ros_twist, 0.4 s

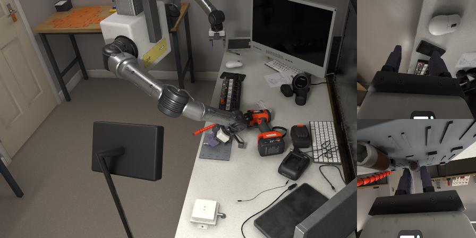R 464 -179 40, -64 -18 -74, 27 -96 0, 23. L 199 489 170, 0 0 -100, 95 32 0, 64. Base. Camera 993 -1182 1091, -45 64 -62, 86 49 -12

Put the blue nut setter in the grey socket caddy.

right_twist: {linear: {x: 0.000, y: 0.001, z: -0.014}, angular: {x: 0.00, y: 0.00, z: 0.00}}
right_gripper: {position: 0.023}
left_twist: {linear: {x: 0.000, y: 0.000, z: 0.000}, angular: {x: 0.00, y: 0.00, z: 0.00}}
left_gripper: {position: 0.064}
cmd_vel: {linear: {x: 0.000, y: 0.000}, angular: {z: 0.000}}
